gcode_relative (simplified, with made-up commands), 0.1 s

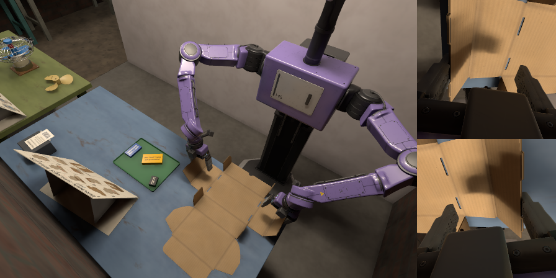R 491 -210 72, 0 24 -97, 1 -97 -24, 93. L 487 176 74, 0 -24 -97, 2 -97 24, 94. Base. Camera 983 193 1017, -51 -38 -77, -62 79 2

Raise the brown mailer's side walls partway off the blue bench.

T1 G91 G1 X0.5 Y-7.9 Z-5.6 A0.5 B0.0 C0.1 S92.8
T2 G91 G1 X-0.7 Y8.5 Z-6.1 A-1.4 B0.0 C0.0 S93.9
